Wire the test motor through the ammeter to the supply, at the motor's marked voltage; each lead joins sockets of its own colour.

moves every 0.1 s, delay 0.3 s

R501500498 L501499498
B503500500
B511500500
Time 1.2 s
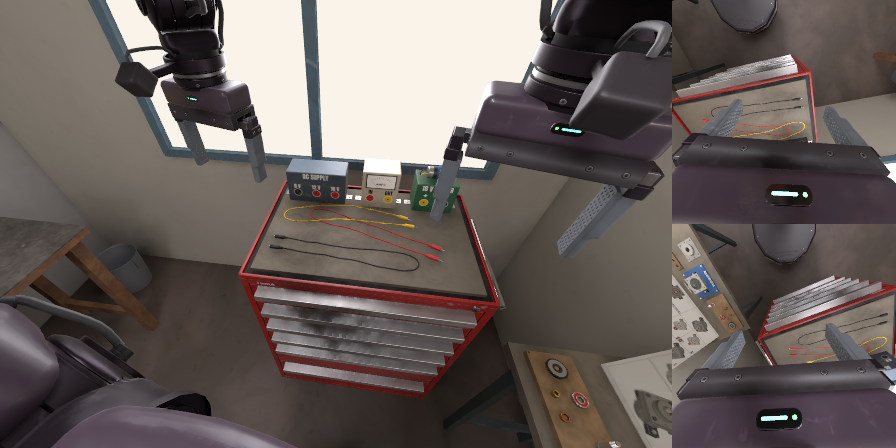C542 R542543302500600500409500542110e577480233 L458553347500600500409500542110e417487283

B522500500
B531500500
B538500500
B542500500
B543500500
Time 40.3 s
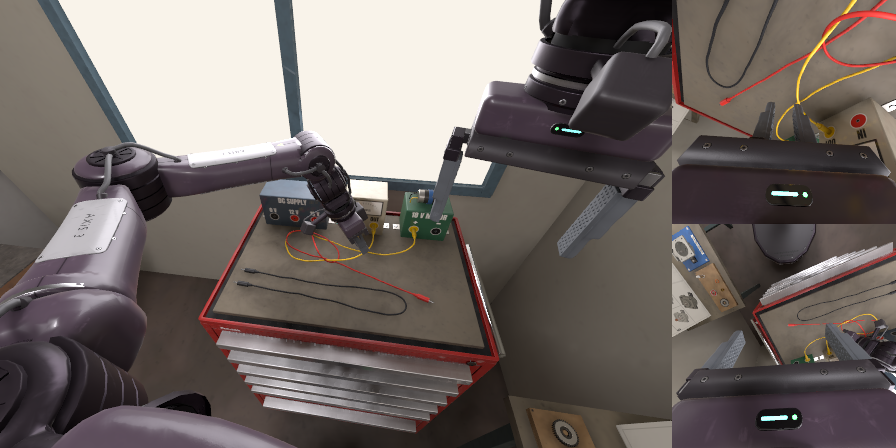C542 R542543302500600500409500542110e577480232 L522624364540592498472514595024e431549332

L535502474505523499500e534495504
L535504475505523499500
L533506476504523499500
L529508478504521499500
L522508483503516499500
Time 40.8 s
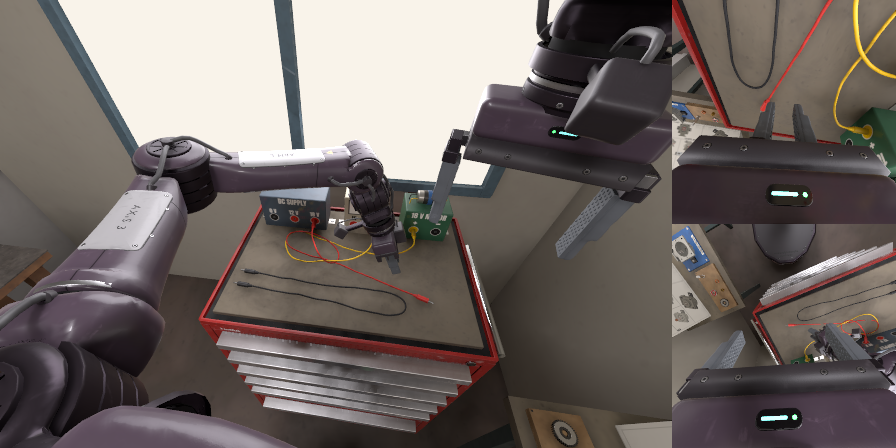C542 R542544302500600500409500542110e577480233 L541626350536592488518505598024e449547335

L513505489502510499500
L506502494501505499500
hold
hold
hold
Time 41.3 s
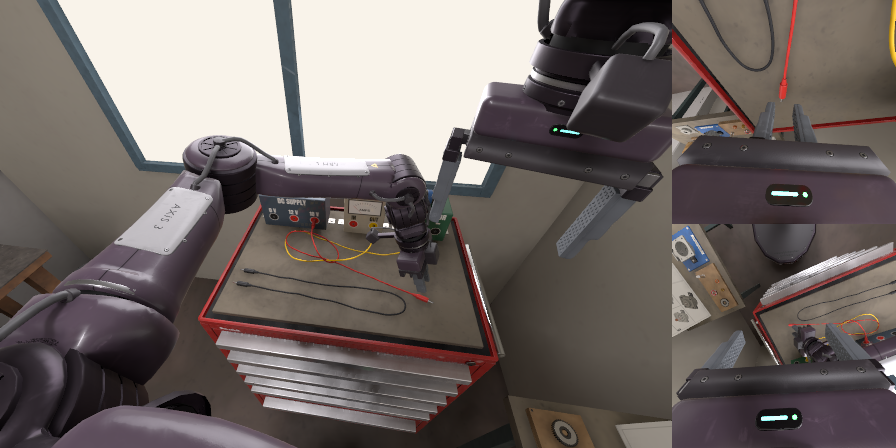C542 R542544302500600500409500542110e576480233 L554630342533593483547500588024e460547334

L499507498
L499516498500499500500
L499520498
L500521498
L499517498
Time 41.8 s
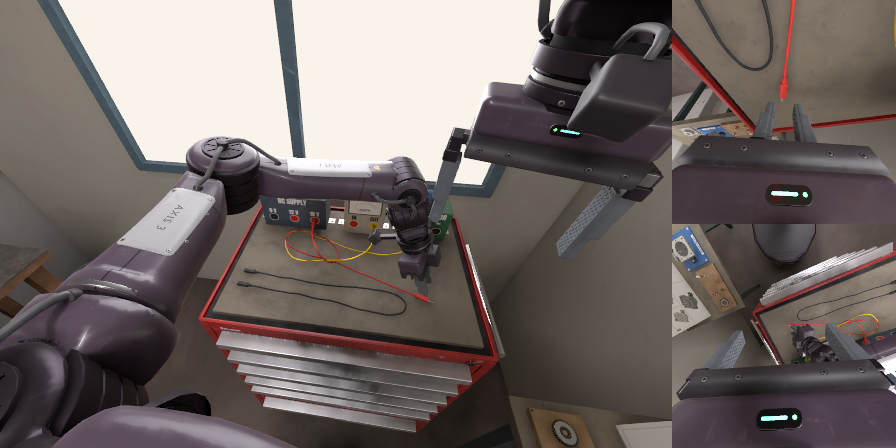C542 R542544302500600500409500542110e577480233 L554632342533593482547500588024e461550334

L499511499
L500505499
hold
hold
hold
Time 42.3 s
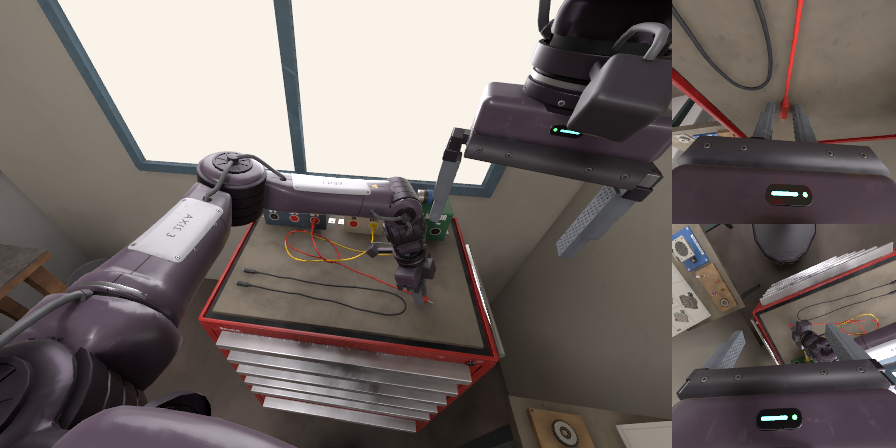C542 R542544302500600500409500542110e576480233 L554641341533593483546500589024e462554334

L499499499500500500476
hold
hold
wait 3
L499495500499497501500
L498487501499492501500
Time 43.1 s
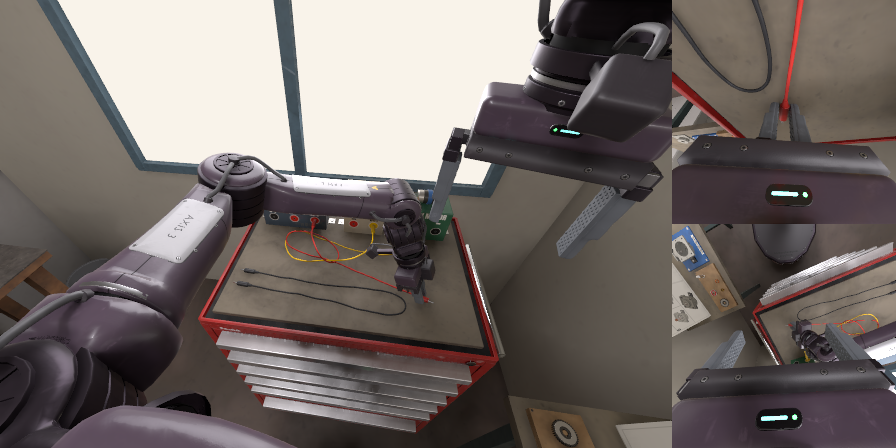C542 R542544302500600500409500542110e576480233 L554641341533593483546500589011e461554334

L495480504498486501500
L491475507496481501500e486490501
L487475512496477501500
L484481515496475501500
L482488517495475500500
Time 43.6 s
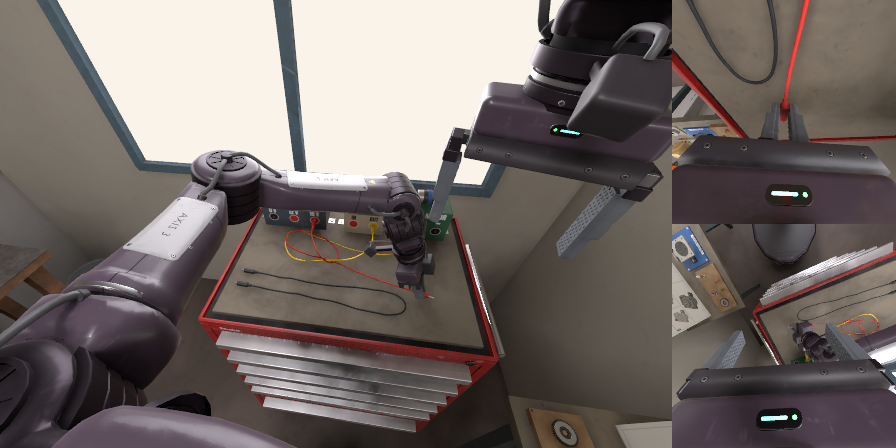C542 R542544302500600500409500542110e576480233 L552635343534593485532503595011e457551334

L480494520495475500500
L479497521496475500500
L479498521496475499500
L479498521496475498500
L479499521496475498500
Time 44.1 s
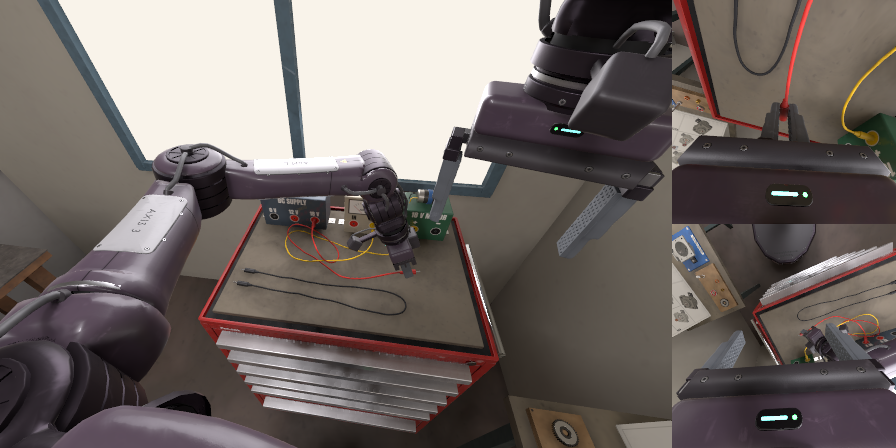C542 R542543302500600500409500542110e577480233 L543627353539592495484512598011e444552334

L480500520496475498500
L480501520496475498500e485504496
L480502520497475497500e485503496
L481503520498475496500e486505496
L480503520498475496500e488506496
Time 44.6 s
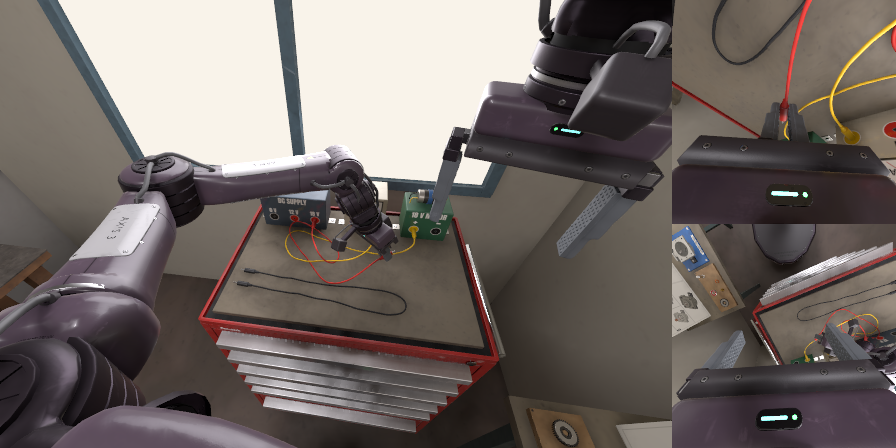C542 R542544302500600500409500542110e577480233 L531627366541591508440521577011e433555332

L481503522498475496500e490506496
L481505523498476496500e493505497
L482506526498476496500
L485506524499479497500
L489505518500485498500
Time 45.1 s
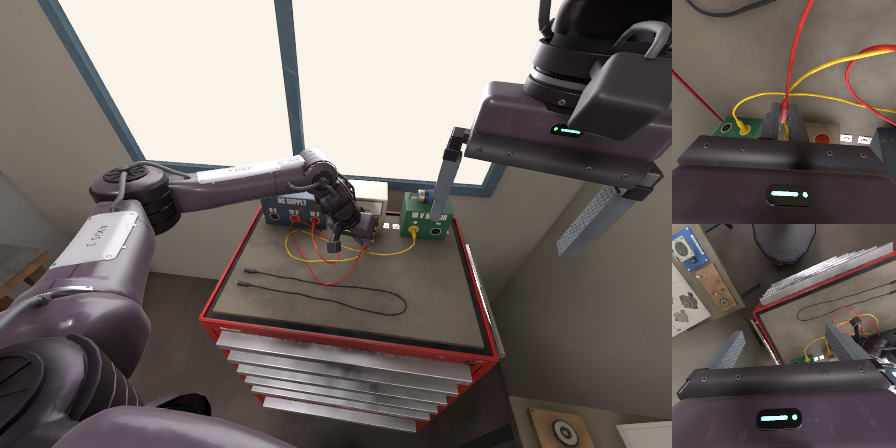C542 R542543302500600500409500542110e577480233 L520630378540589523413529539011e425557329

L494502510500492498500
hold
L500499499
L500499498
hold
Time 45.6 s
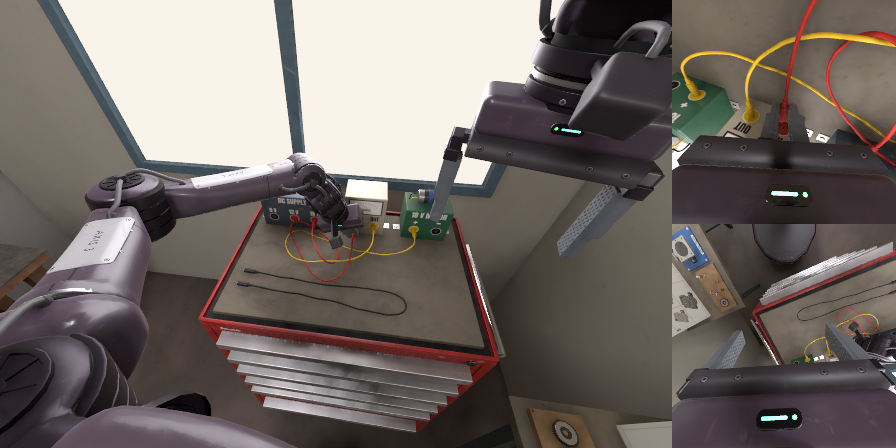C542 R542543302500600500409500542110e577480232 L513633388537587532407535512011e424559328

hold
L501499498
L502499498
hold
hold
hold
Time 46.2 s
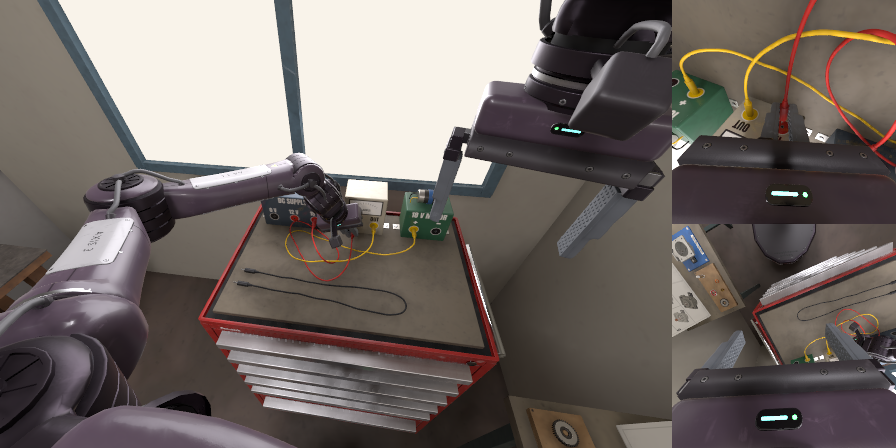C542 R542543302500600500409500542110e577480232 L514633388537587532407535513011e424559328

L500498502
L499499505
L500499505
L501499504
L501498505
L502498505
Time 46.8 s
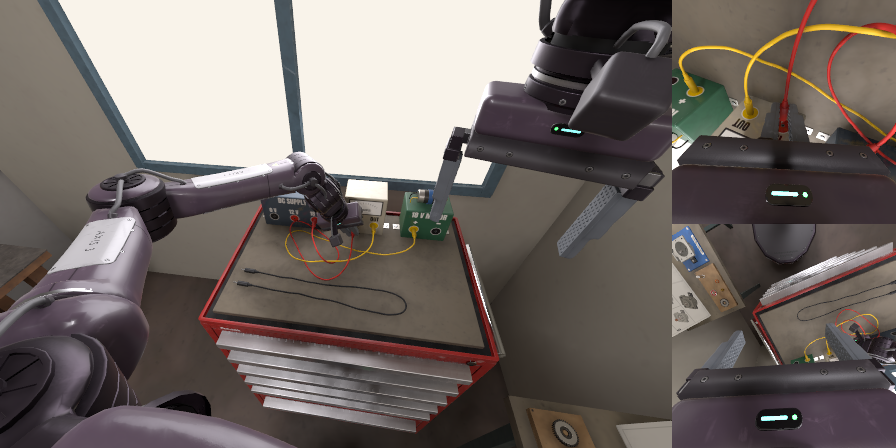C542 R542543302500600500409500542110e577480232 L513633390537587532407535513011e425559329

L502498506501499500500
L502498508
L502498510
L502498512
L502498514
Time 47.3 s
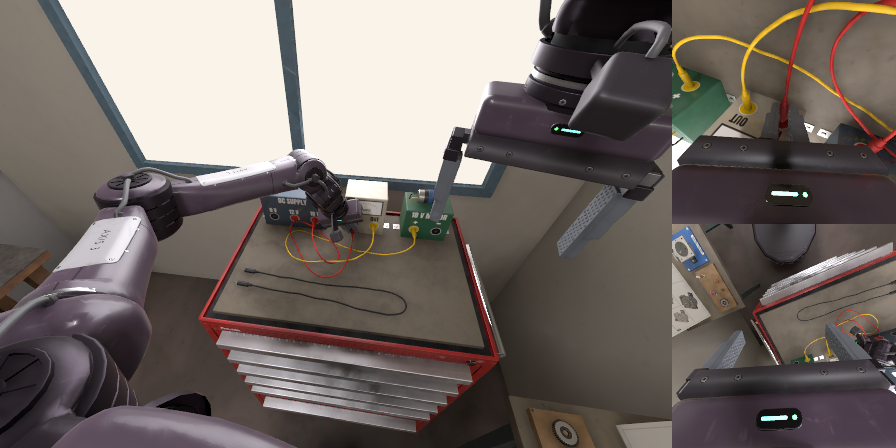C542 R542543302500600500409500542110e577480233 L514633394537587532407534512011e428560330

L502498514
L502498514
hold
hold
L502498509
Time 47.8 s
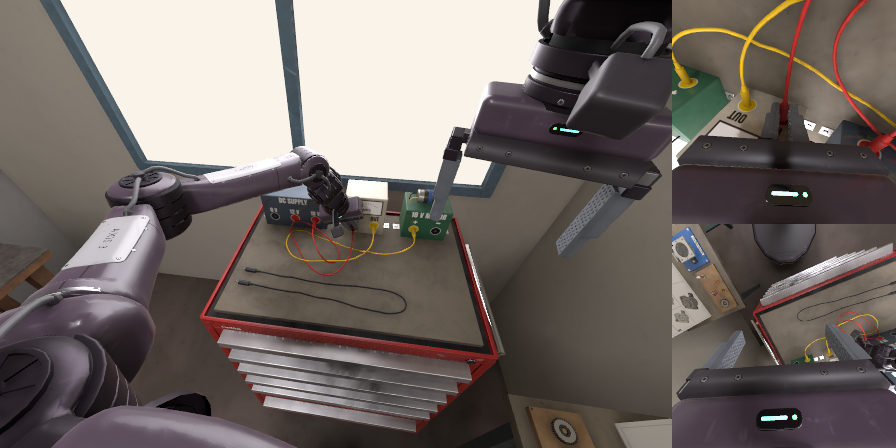C541 R543543303500600500409500542110e577481235 L514633397536588530407534513011e431560333

L501498505
L500498500
L500498497
L500498497
hold
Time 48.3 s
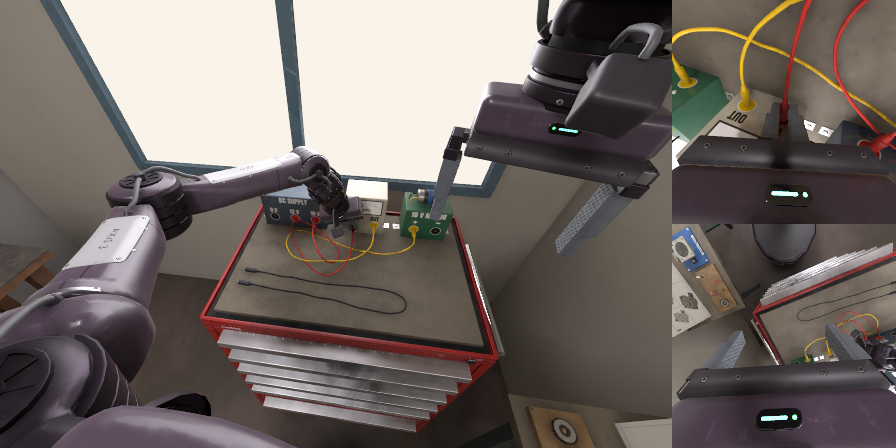C542 R543544303500600500409500542110e577480234 L514633396536588531407534513011e429560331

hold
hold
L500498497500500500513
hold
hold
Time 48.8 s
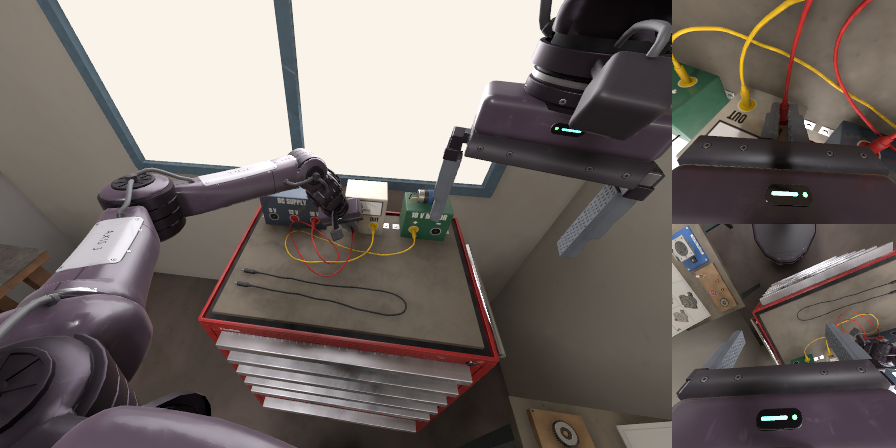C542 R542543302500600500409500542110e577480232 L514633394537587533407535512011e427560329

hold
hold
hold
L500498498
L497491492501501500500
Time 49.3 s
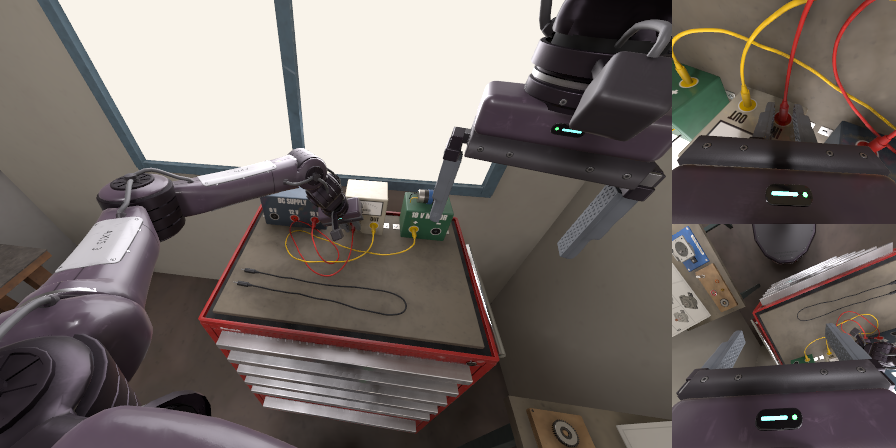C542 R542543302500600500409500542110e577480232 L514632394537587533407535512024e427560330

L493483486e488490497
L490476478501503500500
L489471471501506500500
L490467465503509500500
L492465460504512499500
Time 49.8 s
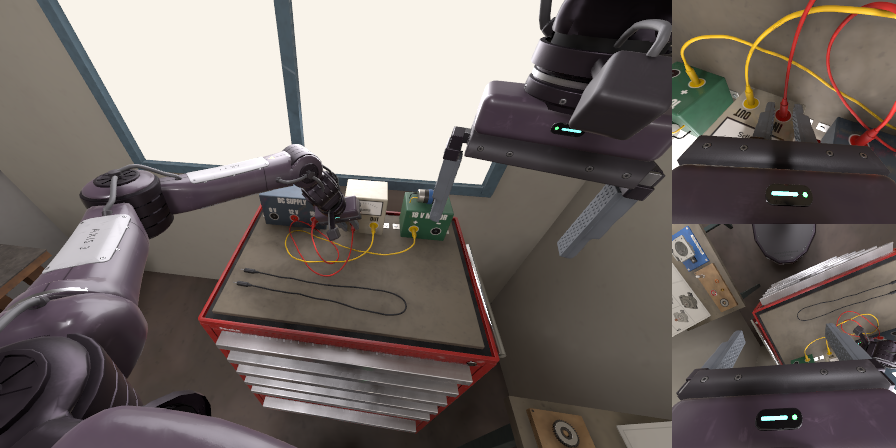C542 R542543302500600500409500542110e576480232 L511626389538587533407534515024e421556327

L493464457504514499500
L493463455504515499500
L493464456503515498500
L493467459503514498500
L495474468502511499500
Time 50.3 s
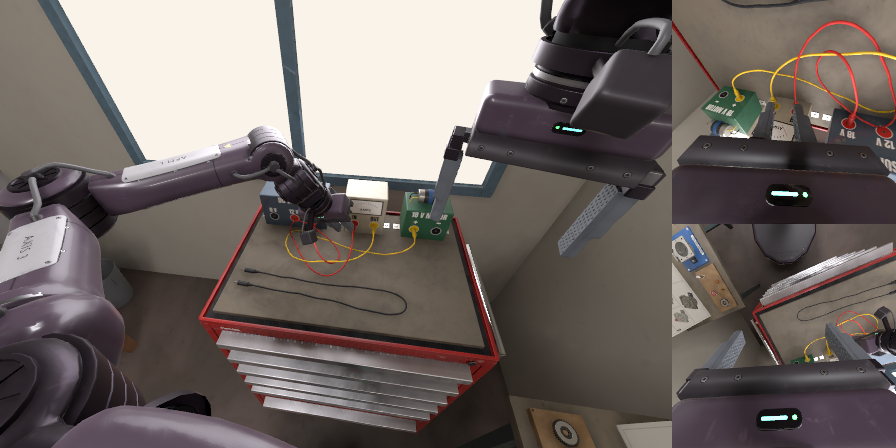C542 R542543302500600500409500542110e577480233 L506607367546584530414534538024e406551319

L498483479501507499500
L500491489
hold
hold
hold
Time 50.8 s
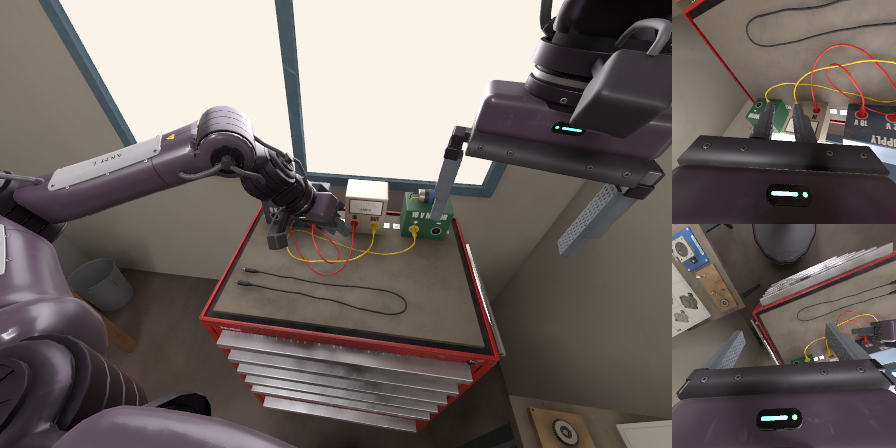C542 R543543302500600500409500542110e577480233 L504595353553581524423534553024e398549312

B500500501
B500503508
B500509520
B499515534
B498520547
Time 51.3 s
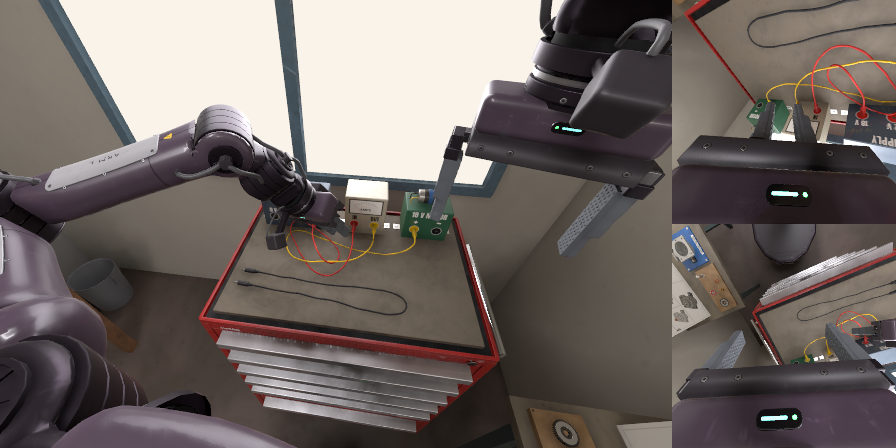C542 R542543302500600500409500542110e576480233 L503595353553582524423534553024e397548312

B497524558
B497528565
B497529569
B497529570
B497528569
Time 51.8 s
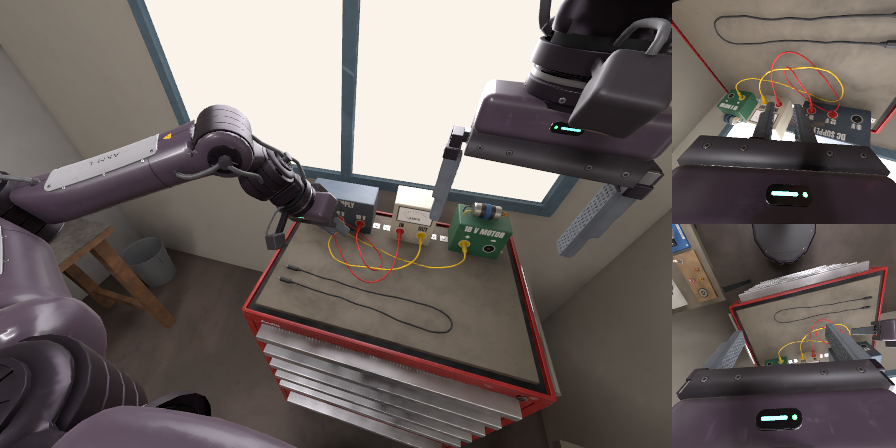C542 R542543302500600500409500542110e576480232 L503595353553582524423534553024e397548311

B497527564
B497523555
B498519544
B499514533
B499508519
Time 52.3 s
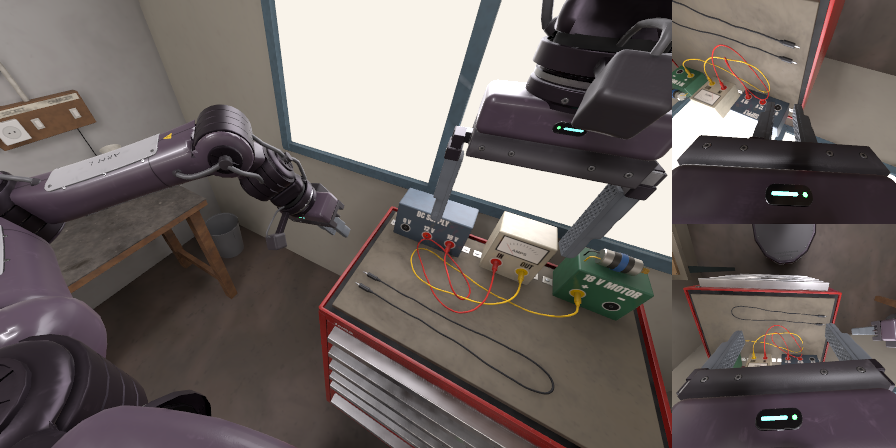C542 R543543302500600500409500542110e578480232 L504595353553581524423535553024e399548311

hold
hold
hold
hold
hold
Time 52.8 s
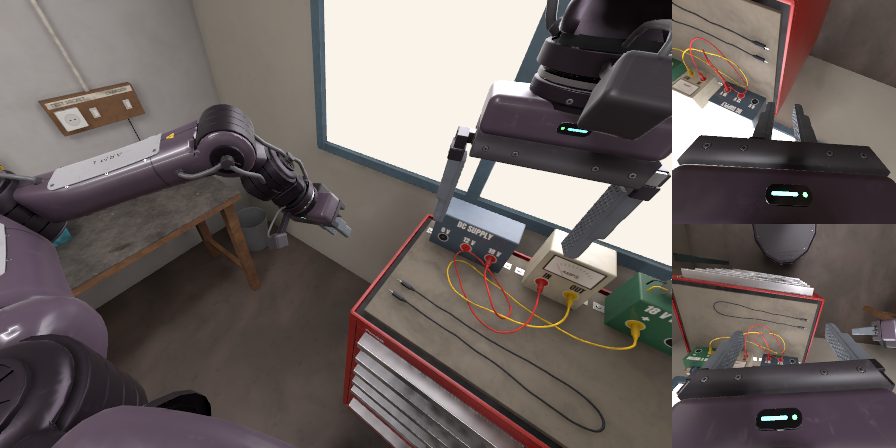C542 R543543302500600500409500542110e578480232 L504595353553581524423534553024e399548312

R497500499
R502502500500498500500 L500499498
R510509502502491501500
R518520507504483503500e530515509
R522529511505477504500e541523514
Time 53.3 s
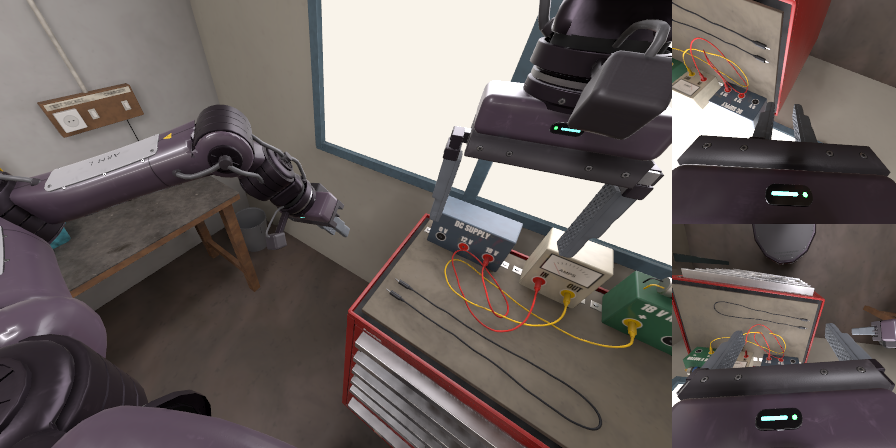C542 R543544303500600500409500541110e578480233 L504595353553581524423535553024e399548312

R522533513507475504500e542527512
R517531512509477503500e538528507
R510523508508483502500e529524504
R504512503505490501500e515514502
Re505505501
